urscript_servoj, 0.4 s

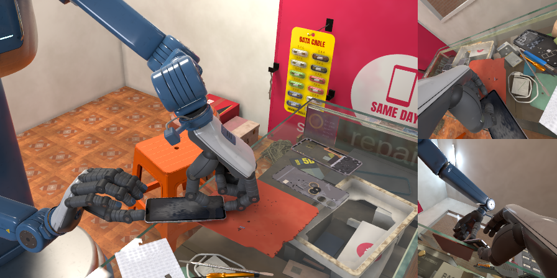R joints -8 1 -15 96 -10 39 10, 680 -23 8, 93 37 0, 0 0 100, 43, tips 21 34 177, 30 98 178, 6 99 178, -18 99 173, -39 102 155. L joints 55 15 -52 84 26 -105 78, 821 64 9, -17 -13 -98, -80 -56 21, 15, tips 24 -41 155, 24 -93 156, 9 -62 105, -14 -57 94, -30 -55 85. Torso joints 452. Camera 1224 -500 603, -51 68 -53, 80 60 1
servoj([-0.1343, 0.0096, -0.2699, 1.6839, -0.1680, 0.6734, 0.1716]) # right
rq_move(174) # right
set_thumb([0.021, 0.034, 0.177]) # right
set_index([0.030, 0.098, 0.178]) # right
set_middle([0.006, 0.099, 0.178]) # right
set_ring([-0.018, 0.099, 0.173]) # right
set_little([-0.039, 0.102, 0.155]) # right
servoj([0.9679, 0.2572, -0.9088, 1.4623, 0.4462, -1.8378, 1.3689]) # left
rq_move(227) # left
set_thumb([0.024, -0.041, 0.155]) # left
set_index([0.024, -0.093, 0.156]) # left
set_middle([0.009, -0.062, 0.105]) # left
set_ring([-0.014, -0.057, 0.094]) # left
set_little([-0.030, -0.055, 0.085]) # left
set_torso([0.452])

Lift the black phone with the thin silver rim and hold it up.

servoj([-0.1109, 0.0288, -0.2828, 1.6644, -0.1641, 0.6763, 0.1958]) # right
rq_move(190) # right
set_thumb([0.021, 0.040, 0.177]) # right
set_index([0.030, 0.092, 0.178]) # right
set_middle([0.006, 0.094, 0.178]) # right
set_ring([-0.018, 0.094, 0.173]) # right
set_little([-0.039, 0.097, 0.155]) # right
servoj([0.9820, 0.2539, -0.9006, 1.4528, 0.4576, -1.8484, 1.3563]) # left
rq_move(232) # left
set_thumb([0.024, -0.045, 0.155]) # left
